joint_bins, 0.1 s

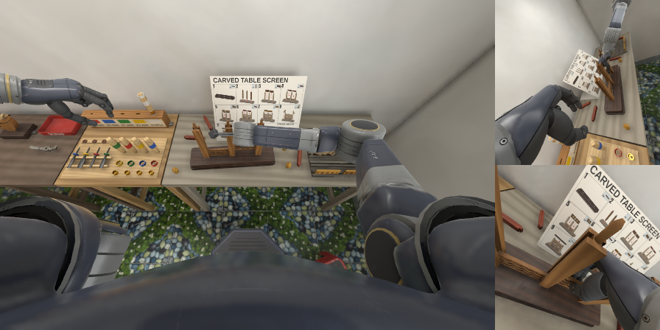R joints 11 66 -98 82 29 -73 86, 521 26 117, 0 2 -100, 100 -3 0, 3, tips 16 36 125, 24 54 126, 7 55 125, -10 43 56, -22 41 50. L joints 82 75 -58 75 111 -94 -61, 442 426 358, 12 -17 -98, -55 81 -21, 37, tips 15 -21 124, 23 -73 125, 6 -73 125, -10 -40 66, -21 -39 60. Torso joints 652. Base. Head 0 62. Camera 98 2 714, 47 0 -88, 0 -100 0

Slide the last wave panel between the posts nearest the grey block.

127 125 127 124 125 131 129 1 128 128 128 128 128 128 128 128 128 128 128 128 128 128 128 128 128 128 128 128 128 128 99 128 128 128 128 128 128 128 128 128 128 128 128 128 128 128 128 128 128 128 128 128
